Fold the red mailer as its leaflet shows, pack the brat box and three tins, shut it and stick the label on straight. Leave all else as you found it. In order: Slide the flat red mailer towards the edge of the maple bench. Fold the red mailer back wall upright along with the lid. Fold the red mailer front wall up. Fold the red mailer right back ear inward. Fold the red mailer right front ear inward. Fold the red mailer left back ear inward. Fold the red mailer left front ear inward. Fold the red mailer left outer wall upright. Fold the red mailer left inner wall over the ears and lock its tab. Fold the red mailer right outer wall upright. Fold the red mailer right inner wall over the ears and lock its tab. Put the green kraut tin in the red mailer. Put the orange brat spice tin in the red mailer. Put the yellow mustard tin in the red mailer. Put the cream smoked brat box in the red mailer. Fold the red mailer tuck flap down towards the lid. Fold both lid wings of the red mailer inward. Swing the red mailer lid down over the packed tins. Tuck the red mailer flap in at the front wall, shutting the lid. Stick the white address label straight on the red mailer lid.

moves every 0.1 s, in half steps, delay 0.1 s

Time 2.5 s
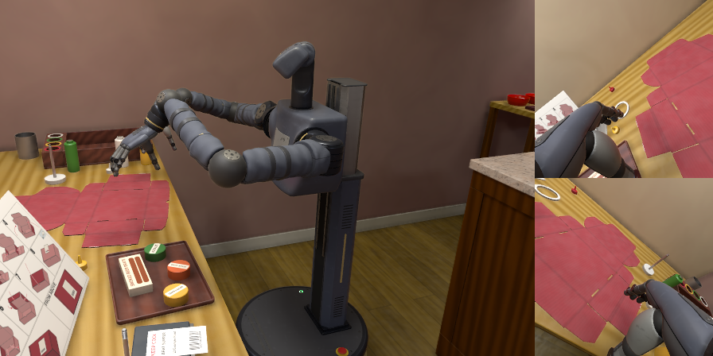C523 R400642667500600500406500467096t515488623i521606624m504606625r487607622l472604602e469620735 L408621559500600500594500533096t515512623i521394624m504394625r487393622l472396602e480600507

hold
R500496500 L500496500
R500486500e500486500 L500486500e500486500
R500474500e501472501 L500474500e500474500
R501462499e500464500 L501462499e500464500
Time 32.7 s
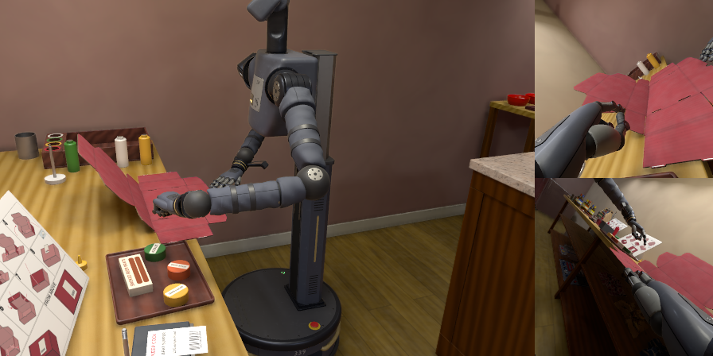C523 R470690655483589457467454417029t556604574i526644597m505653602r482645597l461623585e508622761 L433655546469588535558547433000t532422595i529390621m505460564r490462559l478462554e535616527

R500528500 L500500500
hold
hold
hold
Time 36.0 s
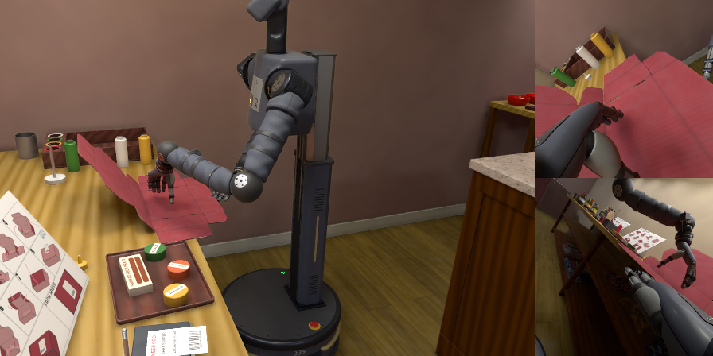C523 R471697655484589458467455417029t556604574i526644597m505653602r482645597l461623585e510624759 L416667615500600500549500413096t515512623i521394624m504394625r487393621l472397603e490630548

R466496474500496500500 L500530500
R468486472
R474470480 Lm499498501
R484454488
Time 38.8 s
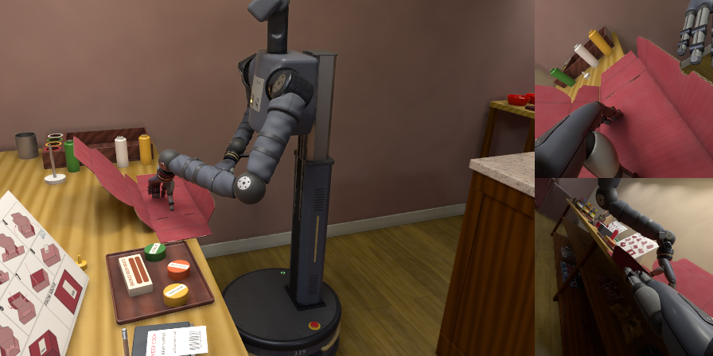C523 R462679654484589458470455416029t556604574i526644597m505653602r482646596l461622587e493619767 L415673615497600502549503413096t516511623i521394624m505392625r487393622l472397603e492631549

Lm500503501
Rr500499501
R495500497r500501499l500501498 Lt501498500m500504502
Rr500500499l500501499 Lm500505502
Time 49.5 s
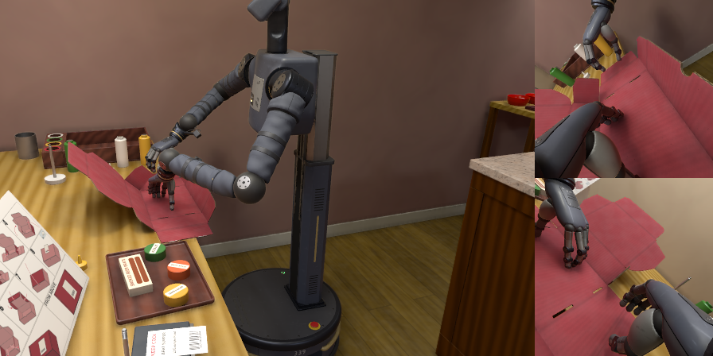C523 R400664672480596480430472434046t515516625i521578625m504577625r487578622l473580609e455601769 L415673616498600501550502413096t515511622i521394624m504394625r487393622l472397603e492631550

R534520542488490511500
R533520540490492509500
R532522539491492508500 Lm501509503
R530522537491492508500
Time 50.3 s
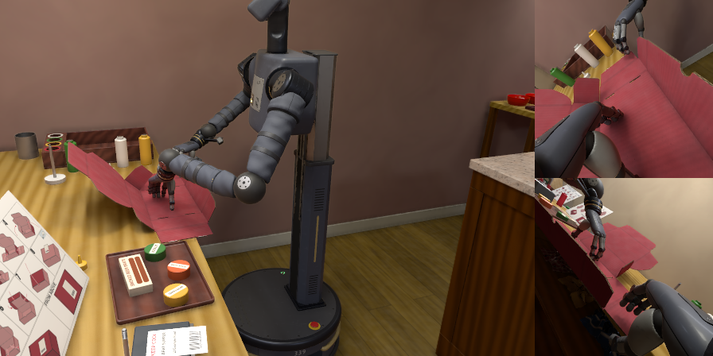C523 R416672690470588462445452431046t515516625i521578625m504577625r487578622l473580609e491605775 L415673616497600502550503413096t515511622i521394624m504394625r487393622l472397603e492631549

R594512513500498500500e612496476
R577510469e572504476
R554508425e522518483
R513498421503496497500e444506515
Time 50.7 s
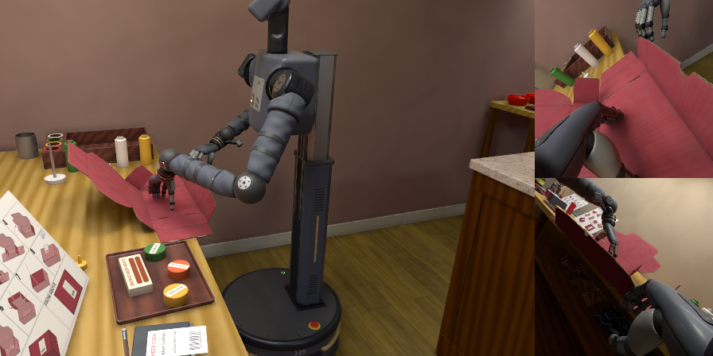C523 R436674693469587461447450431046t515516625i521578625m504577625r487578622l473580609e516606770 L416673616497600502550503413096t515510622i521394624m504394625r487393622l472397603e492631549

R469482453509490492500
R450478480513486488500
R452482491513486491500
R461484492512488492500r500500499
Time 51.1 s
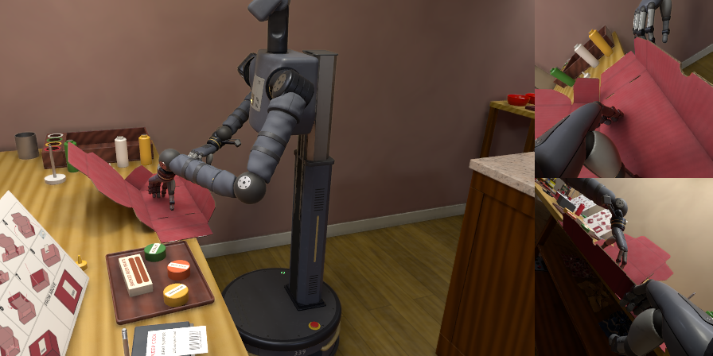C523 R434672681475590464449456426046t515516625i521578625m504577625r487578622l473580609e493602777 L415673616497600502550503413096t515511622i521394624m504394625r487393622l472397603e492631549

R462482491512490492500
R469488495510494494500m500501500
R483496502r500501500
hold
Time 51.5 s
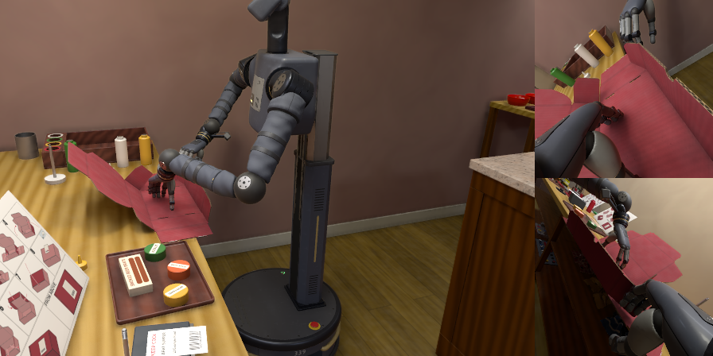C523 R427669680482594470453466419046t515516625i521578625m504577625r487578621l473580609e470591778 L415673616497600502550503413096t515511622i521394624m504394625r487393622l472397603e492631549

R499500499
hold
hold
Rr500501501
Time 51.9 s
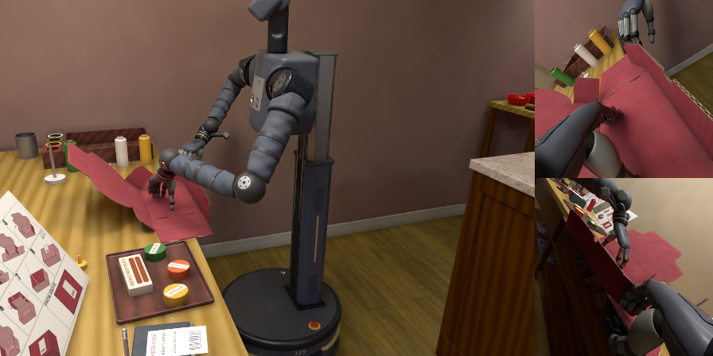C523 R427668681483594471453466419046t515516625i521578625m504578625r487578621l473580609e469590778 L415673616497600502550503413096t515511622i521394624m504394625r487393622l472397603e492631549

hold
R492498491501496499500
R484496488504492496500
R478494487507490496500 Lm501509502
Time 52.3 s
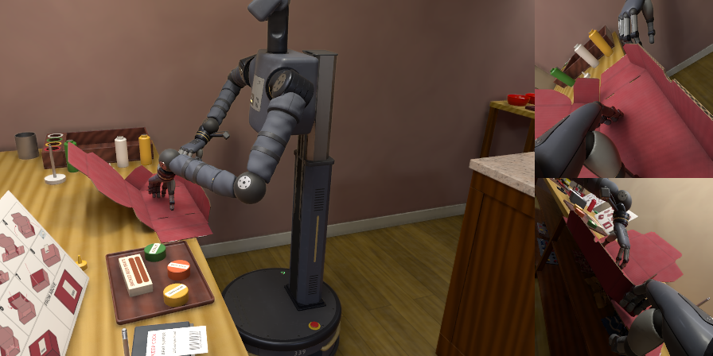C523 R427668680483594471454466418046t515516625i521578625m504577625r487579622l473580609e468590778 L415673616497600502550503413096t515510622i521394624m504394625r487393622l472397603e492631549

R479492489507490496500r500499499
R479492489506490498500
R480492486506490498500
R478490482507490496500
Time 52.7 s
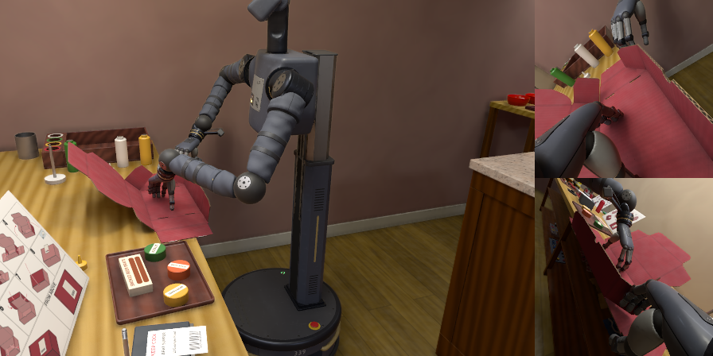C523 R423667678487596474459471413046t515516625i521578625m504577625r487578621l473580609e459586776 L415673616497600502550503413096t515511622i521394624m504394625r487393622l472397603e492631549

R476490479507486496500e461492483
R475490474507484496500m499502500
R478490472507482496500
R475490466510478496500
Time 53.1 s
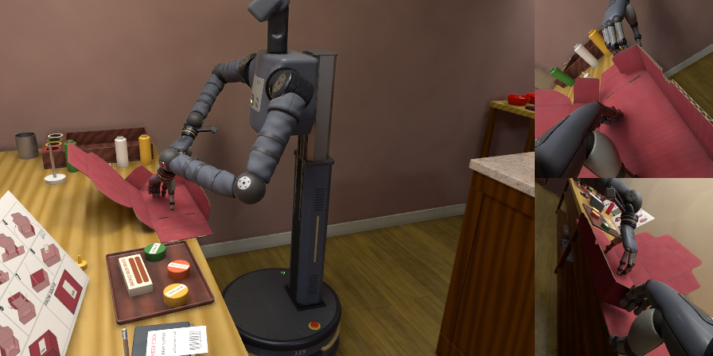C523 R419665674492597478467477408046t515516625i521578625m504577625r487578621l473580609e450584772 L415673616497600502550503413096t515511622i521394624m504394625r487393622l472397603e492631549

R476492455513472497500m500501500e442500461 Lt498497501m500508502
R479494446511466498500e438506451
R486500445511464498500m501499500e438504448
R495504451509462498500
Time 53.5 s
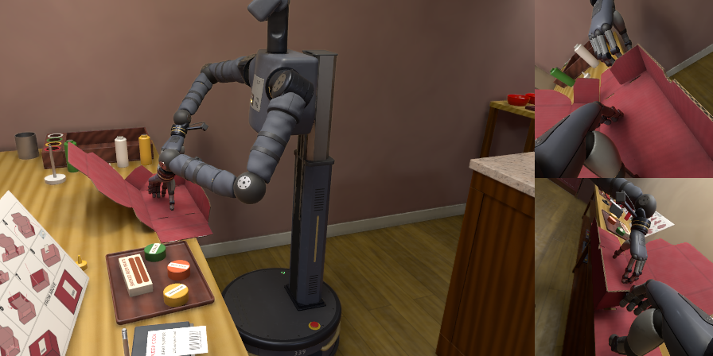C523 R415663665498599485487485402047t515516625i521577625m503579625r487578621l473580609e438583764 L415673616497600502550503413096t515511622i521394624m504394625r487393622l472397603e492631549

R504510459504462499500
R511516464503464500500
R522522467503464500500 Lm501507502
R527522471500466500500
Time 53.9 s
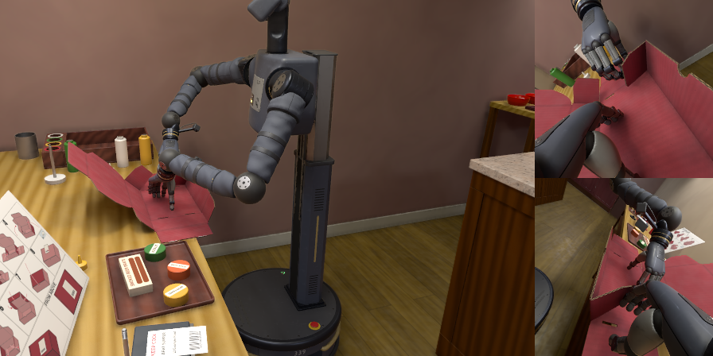C523 R416665656502599489514489402046t515516625i521577625m504578625r487578621l473580609e428586754 L415673616497600502549503413096t515511623i521394624m504394625r487393622l472397603e492631549

R530522479500474500500
R525516486500484500500 Lt498497500
Ri500501500
R500504497500498500500
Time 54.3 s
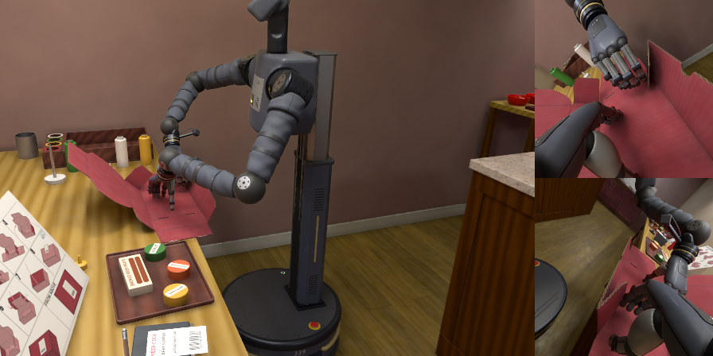C523 R422669652503599490534490406046t515516625i521577625m504578625r487578621l473580609e425590748 L415673616497600502550503413096t515510623i521394624m504394625r487393622l472397603e492631549

hold
Ri500501500
hold
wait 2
R484492506501508499500
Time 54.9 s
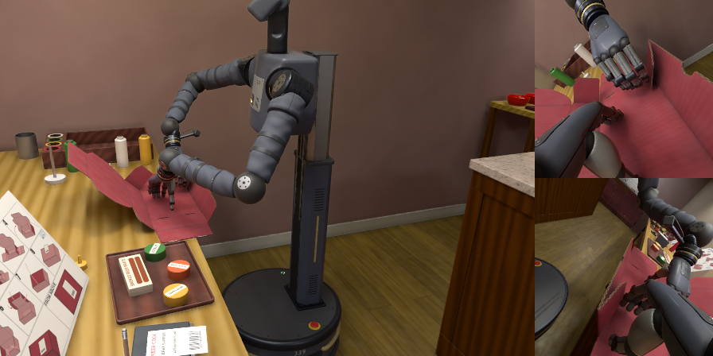C523 R423669652503599490534490407047t515516625i521578625m504578625r487578621l473580609e425591748 L415673616497600502550503413096t515510622i521394624m504394625r487393622l472397603e492631549

R469480514501516499500i500501501
R456464520500522500500
R453448525500528500500t500495500i500504500m500504500r500505500l500505500
R463428519500528500500t500487500i500512499m500513500r500513500l500509500e515452532
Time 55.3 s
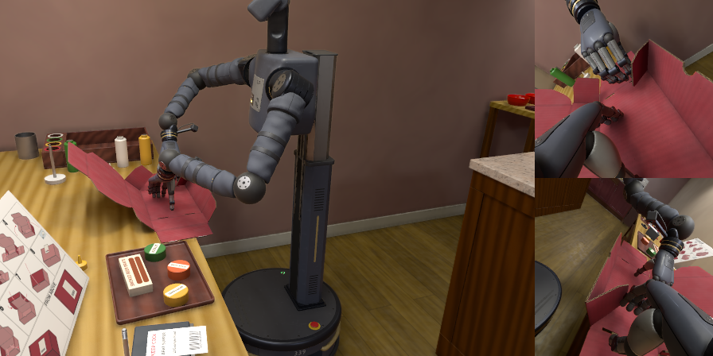C523 R416663655502599490522490403047t515516625i521579626m504578625r487578621l473580609e427588751 L415673616497600502550503413096t515510622i521394624m504394625r487393622l472397603e492631549

R477422501503524500500t500480500i500519499m500520500r500520500l499518496 L506522492t498488504i500504501m500508501r500504500l500504502
R484448458506508500500t500477499i500522499m500523500r500520500l500518493 L506504492t499480503i500512501m500513500r500512500l500510505
R487480416508490501500l500512495 L508482485498498494500t500483501i500514500m500513500r500512500l500510505
R487496394511482501500r500507500l500506497 L515462460503484500500t501490500i500511500m500513501r500512500l500511503
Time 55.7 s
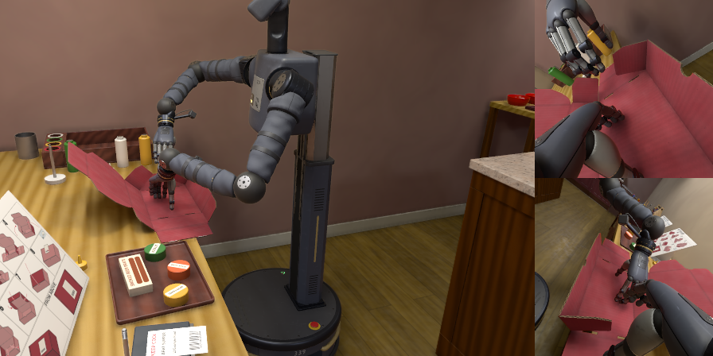C523 R412650651501600492511492401096t515491624i521603625m504602626r487601622l472601604e427580753 L417673615499600500550500413081t514499625i521404626m504401625r488402622l472405607e492631549

R491502396510482502500r500504500e439504391 L524448433507472505500t501493499i500512500m500512500r500512500l500511502
R499522408507484502500e454510399 L534452424507468505500t500495500i500513500m500512500r500512500l500506500
R506548425504488502500t501499500 L533458426507466505500t500495500i500505500m500512500r500510500l500504500
R507576451t502499500 L520472429504464504500t500496500i500504500m500505500r500505500l500503500
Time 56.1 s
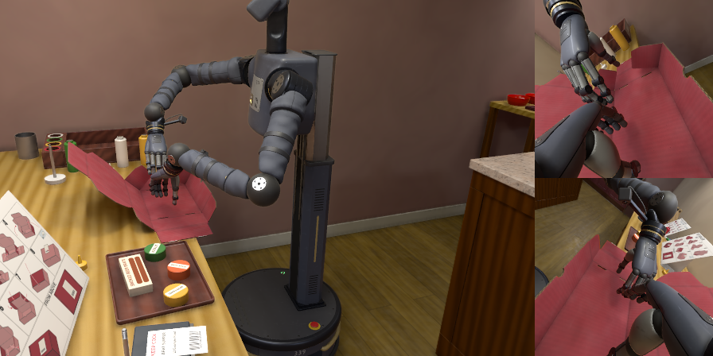C523 R410653630501600500523499403096t515488623i521606624m504606625r487607621l472604602e414581731 L422663601496600504566506425055t515489625i521420625m504417625r488417622l472417609e502628540

R506588473t501500500 L506484434503464503500m500504500r500503500
R503582492t499500500 L495494437503464503500t500497500
R501566499 L492500440501464501500t501485498i500508499m500506499
R500550500e504522489 L491504441500464500500t500498500i500501500m500500499
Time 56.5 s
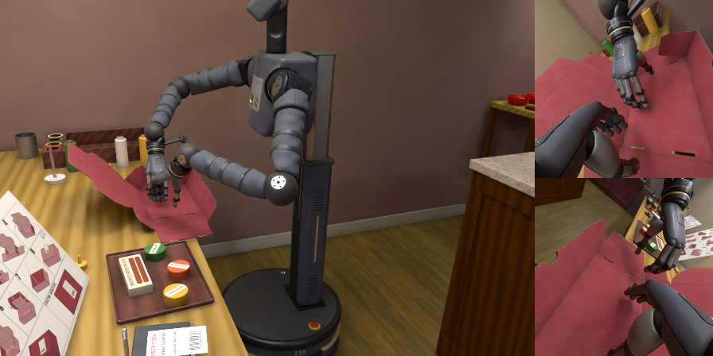C523 R411670625501600500525500403096t516488623i521606624m504606625r487607621l472604602e413591721 L423660587492600505584510446047t515485624i521422625m504423625r488421622l472419609e514624533

R500536500501500501500 L488506441499464501500i500498500m500499500
R501526504 L487506440500464503500
L487506440500464503500t500503500
L487508440500464500500
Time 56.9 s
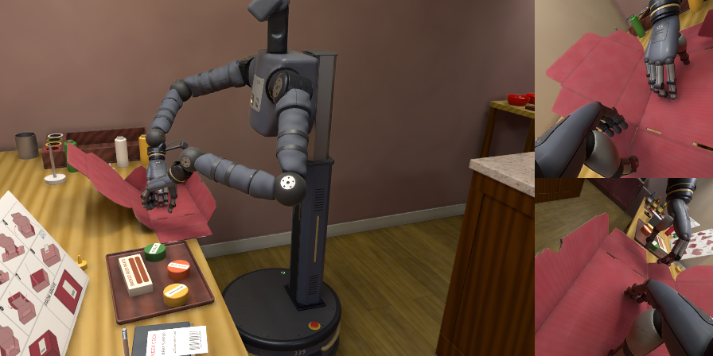C523 R411674624500600497524498403096t515487623i521606624m504607624r487607621l472604602e413594719 L420660574489599503595511471046t515483624i521422625m504423625r488421622l472419609e520624533

L485508441500464500500
Rm499499502 L485506441500464500500
L487504442500464500500
Rm499499503 L489504454499472501500
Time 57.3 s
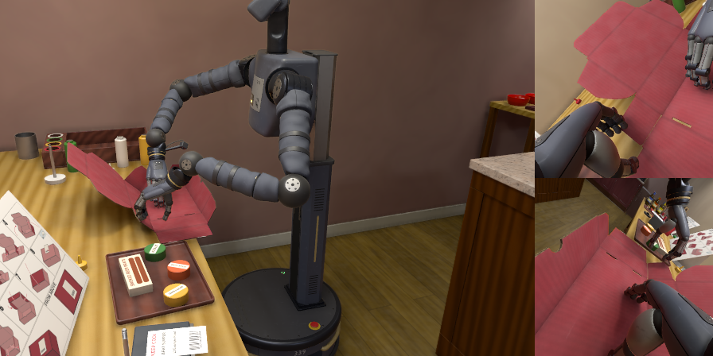C523 R411674624500600497524497403096t515487623i521606624m504607624r487607621l472604602e413594720 L418661561489599500599511498047t515484624i521422625m504423625r488421622l472419609e522626534

Rt501501500 L491504468499480501500
L493504483500490500500
R500524506m499499502
hold
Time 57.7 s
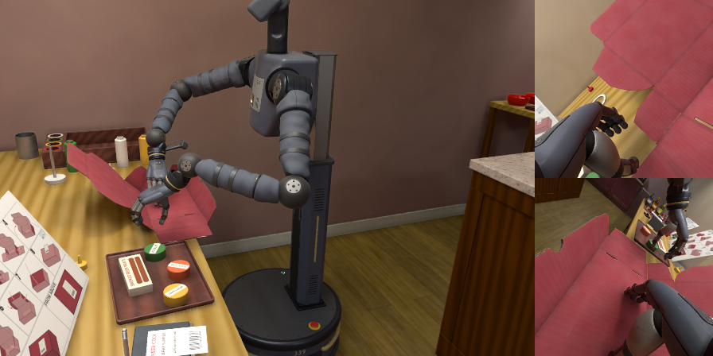C523 R411674624499600496525497403096t515487622i521606624m504607625r487607621l472604602e413594720 L417662555488599499599512510047t515484624i521422625m504423625r488421622l472419609e523628536

hold
Rt501502500m499498502
hold
Rt501503501 L496504498
Rt501504501 L495504497
Rt501506502
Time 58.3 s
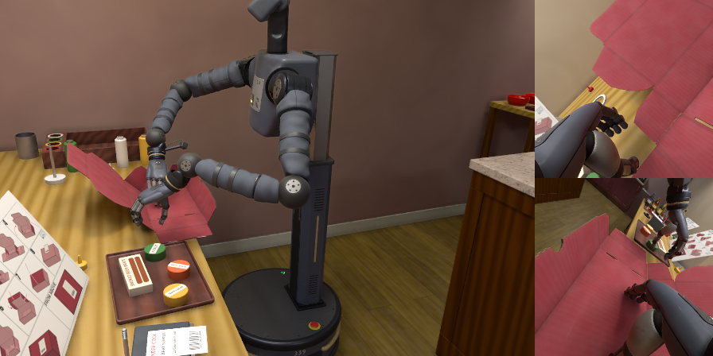C523 R411674624500600496525497403096t515487622i521606624m504607625r487607621l472604602e413595720 L417662555488599499599512510047t515484624i521422625m504423625r488421622l472419609e523628536

Rt501505501
hold
hold
Rm499497502
hold
Rm498496502
hold
hold
Rm498495502
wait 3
L485520495
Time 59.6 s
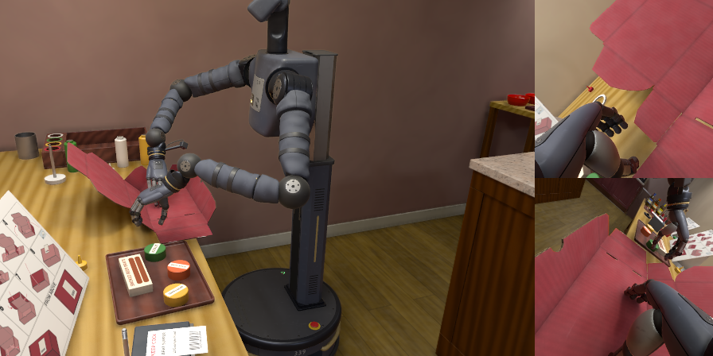C523 R411673624499600497525497403096t515488622i521606624m504607625r487607621l472604602e413594720 L416662555488599499599512510047t515484624i521422625m504423625r488421622l472419609e522628536

Rm499495501 L471538494
Rm499494501 L456550517
L455550540
L483526544
